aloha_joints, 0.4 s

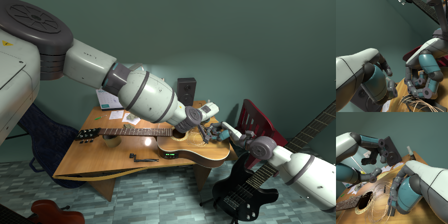R joints 22 61 -13 116 70 -20 58, 648 -268 105, 23 86 -45, 96 -27 -2, 0, tips 24 49 133, 28 63 134, 9 56 80. L joints 133 7 -127 107 -3 -43 109, 690 -277 181, 46 -29 -84, -43 75 -50, 5, tips 24 -40 133, 27 -76 135, 8 -54 93. Torso joints 425. Base. Head -6 40. Camera 223 -8 637, 76 -8 -64, -10 -99 0
[2.329, 0.120, -2.220, 1.876, -0.054, -0.746, 1.902, 0.04, 0.024, -0.040, 0.133, 0.027, -0.076, 0.135, 0.008, -0.054, 0.093, 0.389, 1.062, -0.230, 2.030, 1.222, -0.342, 1.017, 0.00, 0.024, 0.049, 0.133, 0.028, 0.063, 0.134, 0.009, 0.056, 0.080, 0.425, 0.000, 0.000, 0.000, -0.100, 0.700]

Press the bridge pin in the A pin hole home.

[2.330, 0.119, -2.220, 1.872, -0.052, -0.743, 1.902, 0.04, 0.024, -0.041, 0.133, 0.027, -0.076, 0.135, 0.008, -0.054, 0.093, 0.393, 1.059, -0.244, 2.019, 1.236, -0.337, 1.002, 0.00, 0.025, 0.057, 0.130, 0.029, 0.057, 0.131, 0.009, 0.055, 0.083, 0.424, 0.000, 0.000, 0.000, -0.101, 0.700]
